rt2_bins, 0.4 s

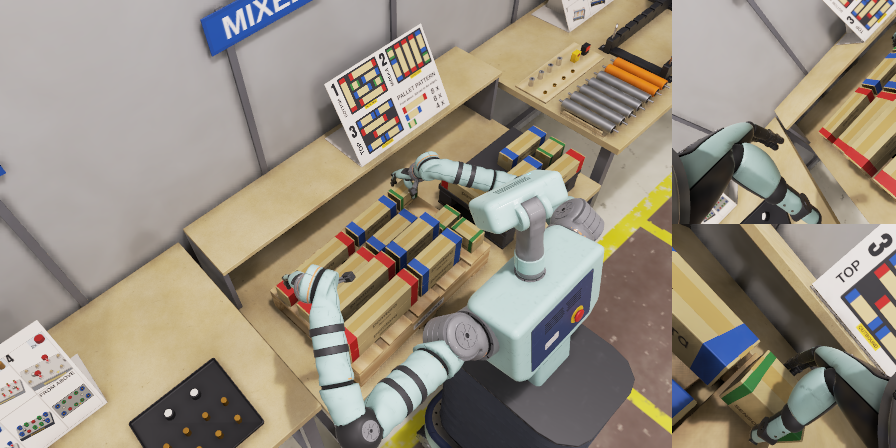R 657 -198 155, 0 0 -100, 100 3 0, 76, tips 13 -5 104, 18 84 105, 3 84 105. L 396 399 495, 0 0 -100, -100 0 0, 81, tips 13 10 103, 18 -89 104, 3 -90 105. Base. Camera -234 722 1674, 50 -35 -80, -67 -74 -9

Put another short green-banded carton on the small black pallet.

0 127 128 127 128 128 128 56 128 136 128 128 122 128 128 121 128 128 128 128 128 128 128 0 128 128 128 128 128 128 128 128 128 128 128 128
